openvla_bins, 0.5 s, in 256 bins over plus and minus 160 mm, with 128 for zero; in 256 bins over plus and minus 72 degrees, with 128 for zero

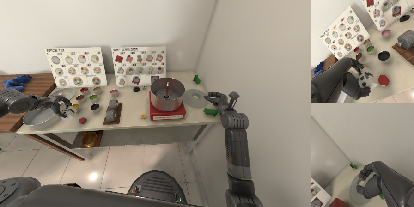R 311 -44 610, -49 -33 81, 85 -37 37, 19, tips 15 30 124, 23 64 125, 6 64 125, -10 40 66, -21 39 59. L -499 41 581, 0 66 75, 17 74 -65, 50, tips 15 -14 124, 24 -79 125, 6 -79 125, -9 -41 58, -21 -41 53. Base. Head 7 47. Camera 576, 0 -66 -75

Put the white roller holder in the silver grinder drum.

128 128 128 128 128 128 53 128 128 128 128 128 128 128 128 128 128 128 128 128 128 128 191 75 87 128 129 130 93 128 128 128 128 128 128 128 128 128 128 127 127 127 127 126 128 128 128 128 128
